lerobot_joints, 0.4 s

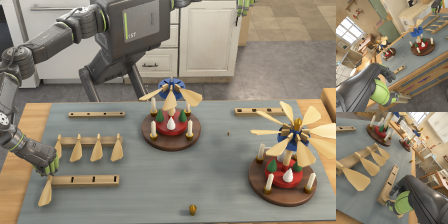R joints 93 68 -95 41 129 -83 -88, 487 -566 66, 6 -4 -100, 53 85 0, 5, tips 15 32 124, 15 61 125, 6 43 74, -10 40 66, -21 39 60. L joints 109 70 -57 115 106 -97 23, 360 267 310, 0 0 -100, -87 49 0, 32, tips 15 -23 124, 24 -71 125, 6 -70 126, -10 -40 66, -21 -39 60. Torso joints 359. Base. Camera 1348 -704 1008, -63 42 -66, 55 83 0
{"right_j1.pos": 93.3, "right_j2.pos": 67.8, "right_j3.pos": -94.8, "right_j4.pos": 41.4, "right_j5.pos": 128.8, "right_j6.pos": -83.1, "right_j7.pos": -88.2, "right_grip.pos": 5, "right_thumb_x.pos": 14.8, "right_thumb_y.pos": 32.2, "right_thumb_z.pos": 124.4, "right_index_x.pos": 15.5, "right_index_y.pos": 61.3, "right_index_z.pos": 125.2, "right_middle_x.pos": 6.4, "right_middle_y.pos": 43.3, "right_middle_z.pos": 74.2, "right_ring_x.pos": -9.7, "right_ring_y.pos": 40.4, "right_ring_z.pos": 66.1, "right_little_x.pos": -21.0, "right_little_y.pos": 38.8, "right_little_z.pos": 59.8, "left_j1.pos": 108.9, "left_j2.pos": 70.3, "left_j3.pos": -57.2, "left_j4.pos": 115.5, "left_j5.pos": 106.4, "left_j6.pos": -96.7, "left_j7.pos": 23.0, "left_grip.pos": 34, "left_thumb_x.pos": 15.1, "left_thumb_y.pos": -22.9, "left_thumb_z.pos": 124.3, "left_index_x.pos": 23.6, "left_index_y.pos": -70.5, "left_index_z.pos": 125.2, "left_middle_x.pos": 6.2, "left_middle_y.pos": -70.4, "left_middle_z.pos": 125.8, "left_ring_x.pos": -9.9, "left_ring_y.pos": -39.9, "left_ring_z.pos": 66.1, "left_little_x.pos": -21.1, "left_little_y.pos": -39.3, "left_little_z.pos": 59.7, "t1.pos": 358.9, "forward.pos": 0.0, "left.pos": 0.0, "turn_left.pos": 0.0}

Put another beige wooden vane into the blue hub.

{"right_j1.pos": 93.4, "right_j2.pos": 67.8, "right_j3.pos": -94.7, "right_j4.pos": 41.8, "right_j5.pos": 128.6, "right_j6.pos": -82.9, "right_j7.pos": -87.8, "right_grip.pos": 5, "right_thumb_x.pos": 14.8, "right_thumb_y.pos": 32.3, "right_thumb_z.pos": 124.4, "right_index_x.pos": 15.4, "right_index_y.pos": 61.1, "right_index_z.pos": 125.1, "right_middle_x.pos": 6.4, "right_middle_y.pos": 43.5, "right_middle_z.pos": 74.1, "right_ring_x.pos": -9.8, "right_ring_y.pos": 40.5, "right_ring_z.pos": 65.6, "right_little_x.pos": -20.9, "right_little_y.pos": 39.2, "right_little_z.pos": 59.5, "left_j1.pos": 108.9, "left_j2.pos": 70.3, "left_j3.pos": -57.2, "left_j4.pos": 115.4, "left_j5.pos": 106.4, "left_j6.pos": -96.8, "left_j7.pos": 23.0, "left_grip.pos": 34, "left_thumb_x.pos": 15.3, "left_thumb_y.pos": -23.0, "left_thumb_z.pos": 124.3, "left_index_x.pos": 24.1, "left_index_y.pos": -71.0, "left_index_z.pos": 125.2, "left_middle_x.pos": 5.8, "left_middle_y.pos": -71.2, "left_middle_z.pos": 125.8, "left_ring_x.pos": -9.9, "left_ring_y.pos": -39.8, "left_ring_z.pos": 66.0, "left_little_x.pos": -21.7, "left_little_y.pos": -39.4, "left_little_z.pos": 59.3, "t1.pos": 358.9, "forward.pos": 0.1, "left.pos": 0.1, "turn_left.pos": 0.0}
